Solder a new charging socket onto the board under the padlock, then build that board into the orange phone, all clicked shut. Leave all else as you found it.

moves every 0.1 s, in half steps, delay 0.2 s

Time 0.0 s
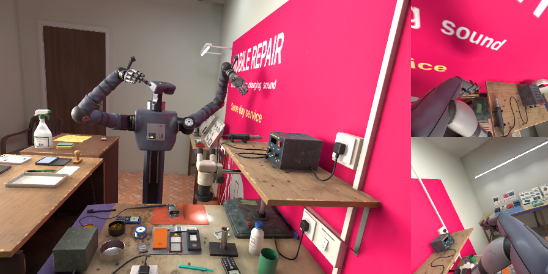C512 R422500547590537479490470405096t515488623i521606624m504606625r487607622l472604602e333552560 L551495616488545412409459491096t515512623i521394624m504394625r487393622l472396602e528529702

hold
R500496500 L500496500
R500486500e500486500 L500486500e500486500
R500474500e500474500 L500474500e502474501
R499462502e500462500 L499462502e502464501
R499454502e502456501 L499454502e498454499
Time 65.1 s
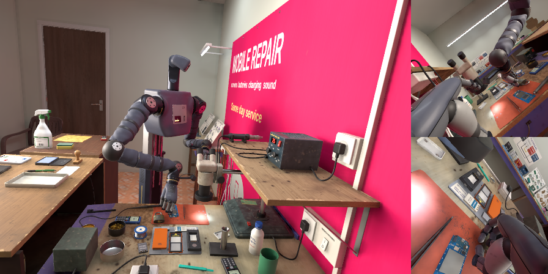C512 R466652496480598498515501401000t517537606i519557608m506543574r490540566l478539560e402577491 L501615564492579440509561579087t515505624i524405626m506401625r490460566l479461560e480608683

R498472470506468496500 L577426505508510507500t500487500i500512500m500512500
R496470463506466494500 L576420507506508506500t500487500i500512500m500512500e604504461
R493470459506466494500 L571418509504504506500t500489500i500505500m500511500e595496462
R489470456506466494500 L564414511505502504500t500496500i500503500m500505500e594488464
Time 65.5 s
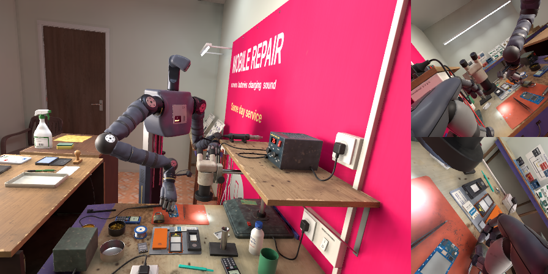C512 R465647489483599497538504407000t517537606i519557608m506543574r490540566l478539560e394567488 L517600566484582445511557581057t515490624i524420625m506416625r490460566l479461560e501610676

R488468454508466494500 L560410510506500502500t500497500m500504500e599480462
R487466451508466494500 L557406507506498500500t500498500i500503500l500500499e599472457
R487468451508466496500 L551406500507494498500t501489498i499507499m500506498r500500498l500500498
R487468451510466497500 L545402492510492497500t500497500i500502500m500502500r500500499l500500499
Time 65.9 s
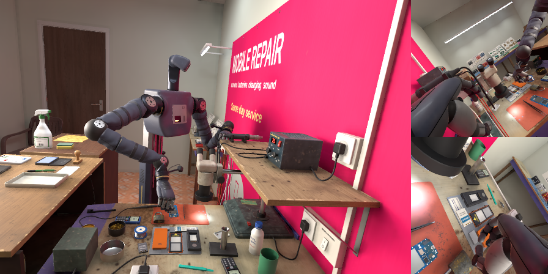C512 R463640480487599499560507421000t517537606i519557608m506543574r490540566l478539560e384552487 L530581568483584448510554584047t515484624i524423625m506422625r490460566l479461560e522606667

R483468456510466495500 L539402479513486494500t500502500i500498500m500499500r500500501l500500501
R483470463507466492500 L535404465516482491500r500500501l500500501e604424411
R481476470505466491500 L532412450518478491500e592416398
R478480478504466489500 L532424437518476491500e573412396
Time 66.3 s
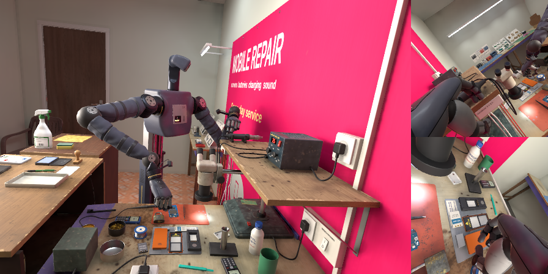C512 R460633470491600502579509439000t517537606i519557608m506543574r490540566l478539560e376541489 L539560564492589455504545589044t515483624i524423625m506423625r490460566l478461560e545593652

R476488490499468485500 L529442438515478492500
R474496502496470482500 L521460450510484495500
R471502509494472479500 L514478471506490496500
R472506514491476478500 L506492489
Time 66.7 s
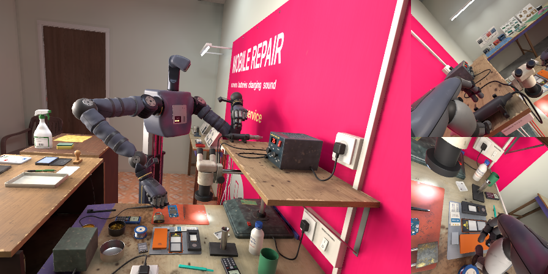C512 R456630468501600501592500460000t517537606i519557608m506543574r490540566l478539560e371534492 L546547552502594466492534594046t515484624i524423625m506423625r490460566l478461560e557576633

R476508515492482480500 L502498501498498499500
R483506513494486485500 L499500502
R490506509497492490500 L500500500
R496504505
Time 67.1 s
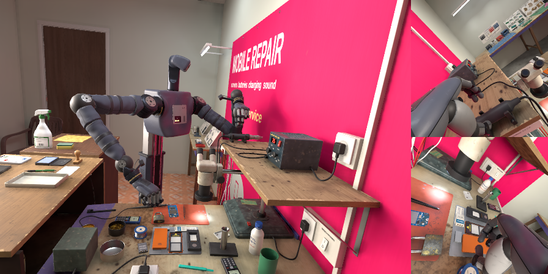C512 R451632470515599496595485475000t517537606i519557608m506543574r490540566l478539560e369531494 L547546551504594466490534593046t515484624i524423625m506423625r490460566l478461560e557575632

hold
hold
hold
hold
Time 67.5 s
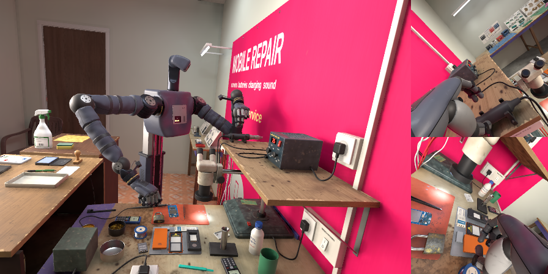C512 R450632470517598496595483476000t517537606i519557608m506543574r490540566l478539560e368531494 L547546550504594466490534593046t515484624i524423625m506423625r490460566l478461560e557575632

L500520494
L502542488
L503552484
L503550484
L501542485
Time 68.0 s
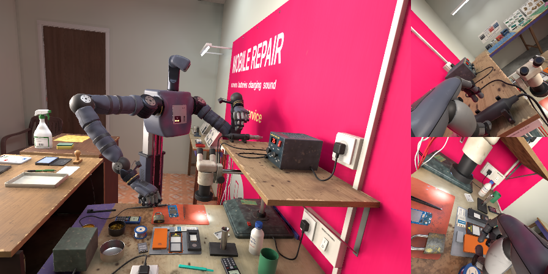C512 R450632470517598496595483476000t517537606i519557608m506543574r490540566l478539560e368531494 L547553548504594466490534593046t515484624i524423625m506423625r490460566l478461560e555580634

L499532489
L500516494
L501506498
hold
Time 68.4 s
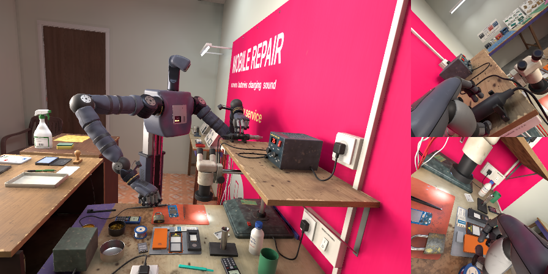C512 R450632470517599496595483476000t517537606i519557608m506543574r490540566l478539560e368531494 L547560546504594466490534593046t515484624i524423625m506423625r490460566l478461560e552584636

Lt500495500i500504500m500504500
Li500505500
Lt500495500i500505500m500505500
Lt500496500i500505500m500504500
Lt500496500i500505500m500504500
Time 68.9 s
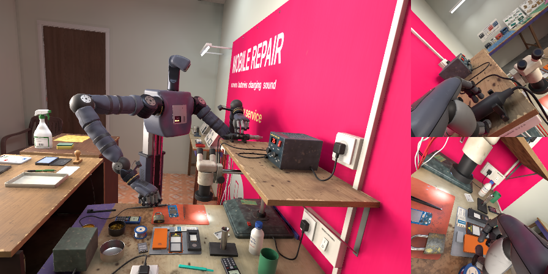C512 R450632470517598496595483476000t517537606i519557608m506543574r490540566l478539560e368531494 L547560546504594466490534593038t515480624i524427625m506426625r490460566l478461560e552584636

Li500505500m500504500
Lt500497500i500505500m501504500
Lt500501500i500499500m501504500
Lt500493499i499503499m500503499
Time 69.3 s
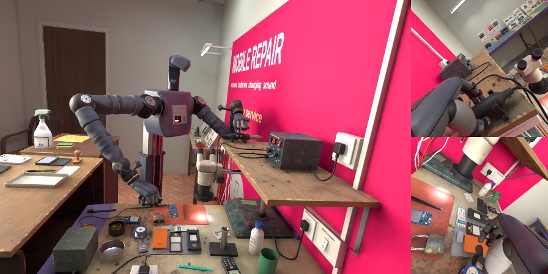C512 R450632470517598496595483476000t517537606i519557608m506543574r490540566l478539560e368531494 L547560545504594466490534593030t515477624i524432625m506431625r490460566l478461560e552584636

Lt502477493i499511497m499509496r500499498l501499498
Lt504463486i498519494m499516493r500500497
Lt504461483i498520493m499518492r500500497l501500497
Lt504461483i497521493m499519492r500500497l501500497
